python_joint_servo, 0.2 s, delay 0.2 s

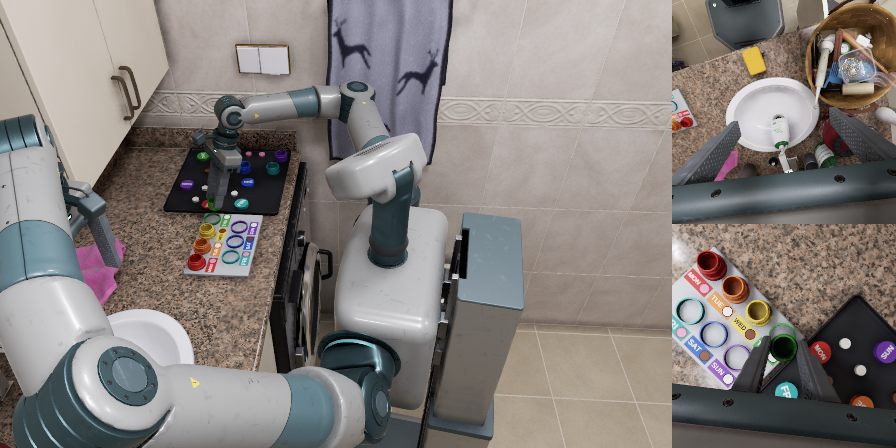R joints 92 72 -86 108 -84 77 -10, 584 -405 961, 23 25 -94, 72 -70 -1, 38. L joints 153 35 -118 96 -41 99 -128, 477 217 1300, 0 0 -100, 0 100 0, 128. Torso joints 646. Base. Camera -9 654 1918, 17 -72 -67, -98 -22 -1
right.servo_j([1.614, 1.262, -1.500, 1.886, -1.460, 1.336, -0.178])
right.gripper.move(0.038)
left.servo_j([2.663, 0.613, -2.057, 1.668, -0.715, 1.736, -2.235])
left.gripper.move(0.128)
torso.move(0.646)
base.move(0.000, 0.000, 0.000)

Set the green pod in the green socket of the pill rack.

right.servo_j([1.592, 1.229, -1.502, 1.877, -1.476, 1.307, -0.190])
right.gripper.move(0.032)
left.servo_j([2.664, 0.613, -2.056, 1.669, -0.714, 1.736, -2.234])
